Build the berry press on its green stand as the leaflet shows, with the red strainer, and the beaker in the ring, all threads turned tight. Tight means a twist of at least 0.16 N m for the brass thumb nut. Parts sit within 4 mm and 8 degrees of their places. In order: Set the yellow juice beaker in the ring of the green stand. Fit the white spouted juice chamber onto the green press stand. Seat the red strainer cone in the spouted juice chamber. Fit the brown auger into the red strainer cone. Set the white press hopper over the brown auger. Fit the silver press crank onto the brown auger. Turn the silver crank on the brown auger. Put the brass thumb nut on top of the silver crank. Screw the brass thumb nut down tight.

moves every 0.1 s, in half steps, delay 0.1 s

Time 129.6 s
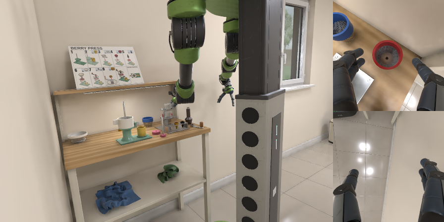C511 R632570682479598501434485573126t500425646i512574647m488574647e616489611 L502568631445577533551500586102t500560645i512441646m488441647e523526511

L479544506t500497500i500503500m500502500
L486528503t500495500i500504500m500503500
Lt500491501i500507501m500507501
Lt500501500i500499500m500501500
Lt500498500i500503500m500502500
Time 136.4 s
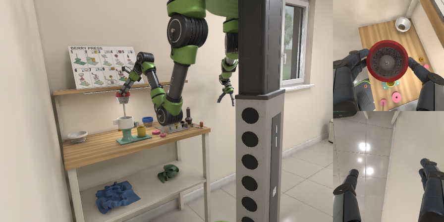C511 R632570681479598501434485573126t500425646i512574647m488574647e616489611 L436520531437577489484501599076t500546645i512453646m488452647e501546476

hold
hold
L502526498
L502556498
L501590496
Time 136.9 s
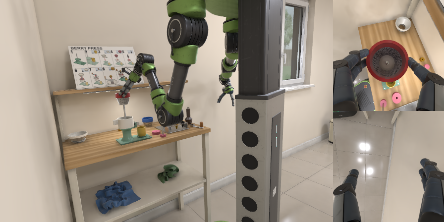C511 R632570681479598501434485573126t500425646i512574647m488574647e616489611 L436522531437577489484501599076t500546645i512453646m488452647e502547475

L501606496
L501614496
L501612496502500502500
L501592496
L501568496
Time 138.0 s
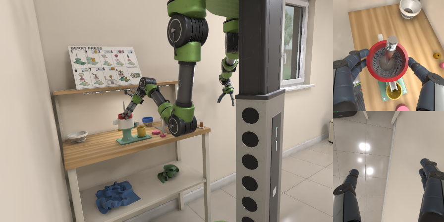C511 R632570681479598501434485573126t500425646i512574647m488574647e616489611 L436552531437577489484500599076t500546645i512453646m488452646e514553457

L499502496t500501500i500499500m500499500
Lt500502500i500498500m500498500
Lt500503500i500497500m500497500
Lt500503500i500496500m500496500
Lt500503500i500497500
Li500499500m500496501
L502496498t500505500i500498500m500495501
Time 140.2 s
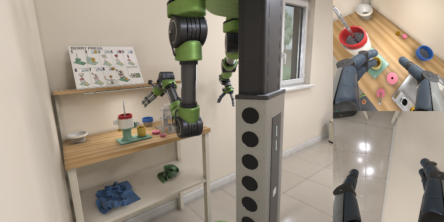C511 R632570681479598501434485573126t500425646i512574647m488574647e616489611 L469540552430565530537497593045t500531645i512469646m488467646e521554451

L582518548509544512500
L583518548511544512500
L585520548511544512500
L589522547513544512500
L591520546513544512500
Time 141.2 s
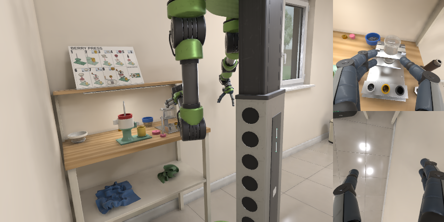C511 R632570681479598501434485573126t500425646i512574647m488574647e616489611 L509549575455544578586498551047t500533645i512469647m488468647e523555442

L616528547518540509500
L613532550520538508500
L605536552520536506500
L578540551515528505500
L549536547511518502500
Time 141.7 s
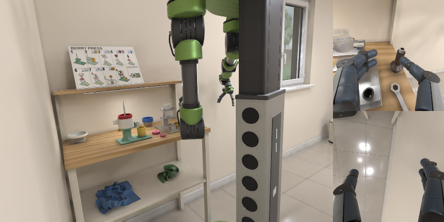C511 R632570681479598501434485573126t500425646i512574647m488574647e616489611 L534555587477530593597500524047t500533645i512469647m488468647e523555446

L523524532
hold
hold
L502498498
hold
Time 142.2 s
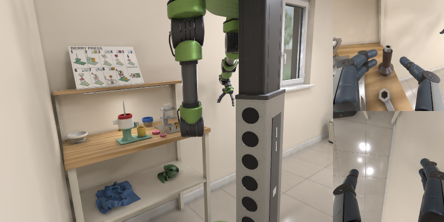C511 R632570681479598501434485573126t500425646i512574647m488574647e616489611 L540560594484526595599500517047t500533645i512469647m488468647e524554451

hold
L495514515
L490528533
L489538545
L489540547t500496500i500503500m500504500
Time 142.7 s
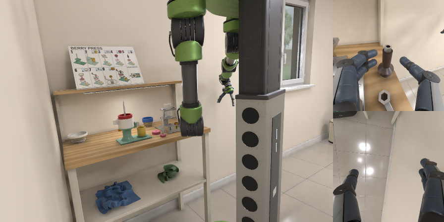C511 R632570681479598501434485573126t500425646i512574647m488574647e616489611 L540562596484526595599500516047t500533645i512469647m488468647e524554454

L490536543m500503500
L491530537t500497500m500503500
L494520522t500495499i500504499m500504499
Lt500499500i500501500m500501500
hold
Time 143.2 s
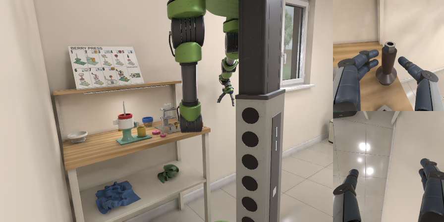C511 R632570681479598501434485573126t500425646i512574647m488574647e616489611 L538570606484526595599500516039t500529645i512472646m488472646e524553463

Lt500497501i500503501m500503501
Lt500496500i500504500m500504500
Lt500495500i500505500m500505500
Lt500495500i500505500m500505500
Lt500495500i500505500m500505500
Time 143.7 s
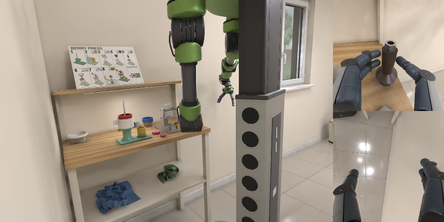C511 R632570681479598501434485573126t500425646i512574647m488574647e616489611 L538570606484526595599500516031t500524645i512476647m488476647e524553463

Lt500495500i500505500m500505500
Lt500501500i500505500m500501500
Lt500496499i500503499m500504499
Lt500488496i500507497m500509497
Lt500481492i500512495m500513495
Lt500481492i500513495m500514495
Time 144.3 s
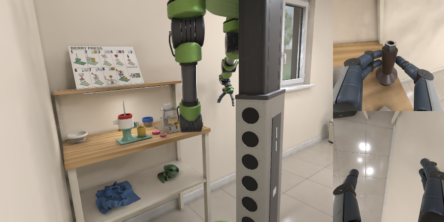C511 R632570681479598501434485573126t500425646i512574647m488574647e616489611 L538570606484526595599500516024t500521646i512480647m488479647e524553463

Li500514495m500515495
hold
hold
L499472494
L497446484500498500500
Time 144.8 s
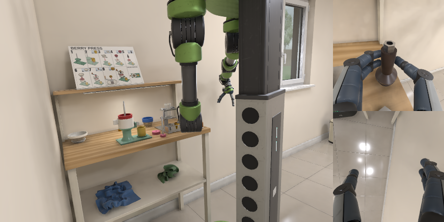C511 R632570681479598501434485573126t500425646i512574647m488574647e616489611 L538570606484526595599500516022t500519644i512480646m488479647e524553463

L489424457500492502500
L479420427500486502500
L466424403500480500500
L456430395500476500500
L444438397500474500500
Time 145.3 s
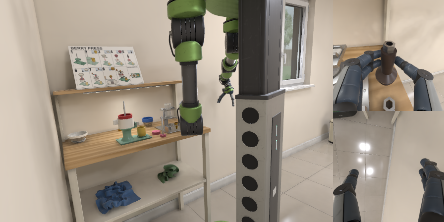C511 R632570681479598501434485573126t500425646i512574647m488574647e616489611 L534557596478526594597500523022t500519644i512480646m488479647e524554453

L431440404502470500500
L419440417502468500500
L409438427502464502500
L401440437500462502500
L396440444500460502500
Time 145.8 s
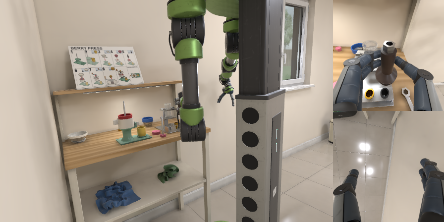C511 R632570681479598501434485573126t500425646i512574647m488574647e616489611 L519544576458526587590500543022t500519644i512480646m488479647e523555437

L393440449500460500500
L392442451500458500500t500484494i500515495m500516494
L392444451500456500500
L392444451500454502500
L394444451500452502500
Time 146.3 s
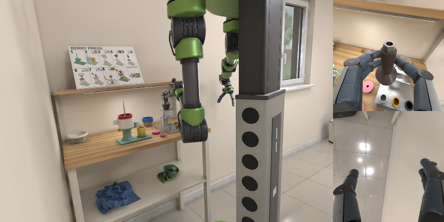C511 R632570681479598501434485573126t500425646i512574647m488574647e616489611 L498532566437527573576500565022t500519644i512480646m488479647e524555435

L396446452500452502500
L400446451500452502500
L402448451500452500500
L406448452500452500500
L410450451500452500500
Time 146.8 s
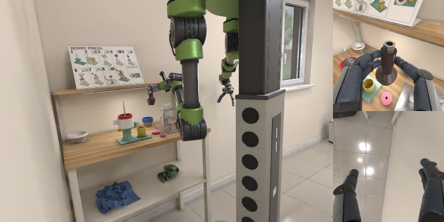C511 R632570681479598501434485573126t500425646i512574647m488574647e616489611 L475521555416526548550500587022t500519644i512480646m488479647e523555443

L415452452500452500500
L417456452500452500500
L419460453498454502500
L421464453498454502500
L428470456498456500500
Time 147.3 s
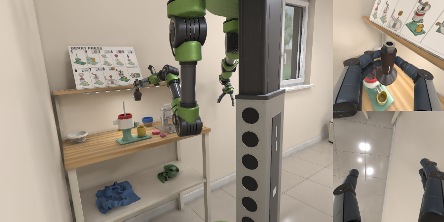C511 R632570681479598501434485573126t500425646i512574647m488574647e616489611 L454510543404526513513500599022t500519644i512480646m488479647e520554456

L434474458500460500500
L446480464500466500500
L455486470500472500500
L464494475500476500500
L471500479500482500500
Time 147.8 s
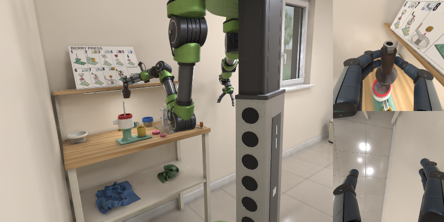C511 R632570681479598501434485573126t500425646i512574647m488574647e616489611 L440505534405526485485501599022t500519644i512480646m488479647e515551467

L480508484500486500500
L487514488
L494512493
hold
Lt500485495
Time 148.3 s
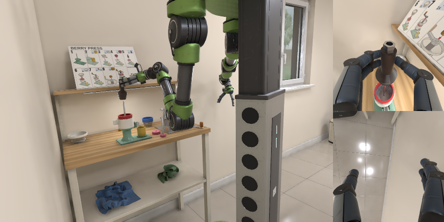C511 R632570681479598501434485573126t500425646i512574647m488574647e616489611 L436507532406526476475501597022t500519644i512480646m488479647e514551468

hold
hold
L501502496502500498500
L501506494501500496500
L501516494
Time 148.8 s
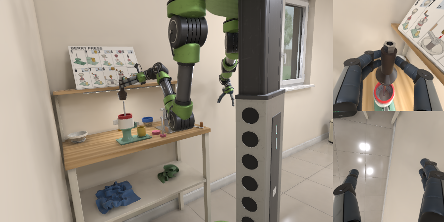C511 R632570681479598501434485573126t500425646i512574647m488574647e616489611 L436507532407526476475501597022t500520645i512481646m488479646e514551468

L501524494
L501528496
L501526496
L501518496
hold
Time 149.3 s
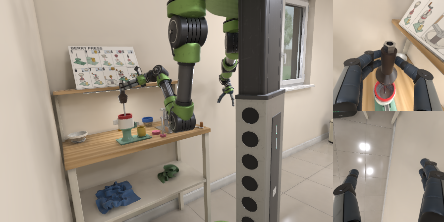C511 R632570681479598501434485573126t500425646i512574647m488574647e616489611 L436512531407528476475501597022t500520645i512481646m488479646e515552465

L500502498
hold
hold
hold
L499526496
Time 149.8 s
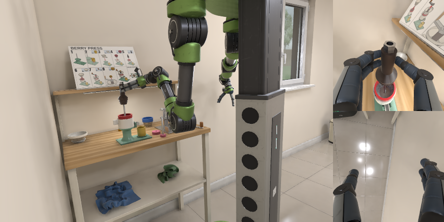C511 R632570681479598501434485573126t500425646i512574647m488574647e616489611 L436514531407528476475501597022t500520645i512481646m488479646e515552464

L499556496
L501590496
L501606496
L501614496
L499612496
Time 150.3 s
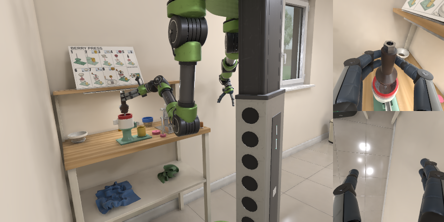C511 R632570681479598501434485573126t500425646i512574647m488574647e616489611 L436527531407528476475501597022t500520645i512481646m488479646e518554457

L499594496
L502570498
L502538498
L502516498
L499504496500500498500
